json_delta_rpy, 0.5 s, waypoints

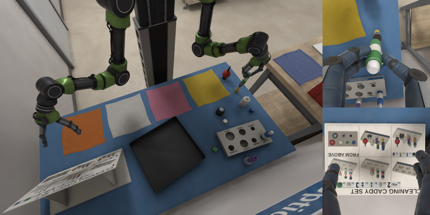R 390 -656 1057, 55 0 -83, -8 100 -5, 126, tips 0 -75 146, 12 74 147, -12 74 147. L 396 385 1017, -1 0 -100, 31 95 0, 17, tips 0 16 145, 12 -17 146, -12 -19 147. Base. Camera 765 -294 1738, -44 15 -88, 37 93 -3

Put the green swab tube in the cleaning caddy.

{"right": {"position": {"x": -0.1, "y": -0.1, "z": -0.1}}, "left": {"position": {"x": 186.8, "y": -72.0, "z": -7.0}, "rotation": {"roll": -0.5, "pitch": -0.2, "yaw": -23.7}, "grip": 0.02, "thumb": {"thumb_x": 0.0, "thumb_y": -8.9, "thumb_z": -3.0}, "index": {"index_x": 0.0, "index_y": 5.0, "index_z": -1.8}, "middle": {"middle_x": 0.0, "middle_y": 8.8, "middle_z": -2.8}}, "base": {"forward": 0.1, "left": 0.0, "turn_left": 0.0}}
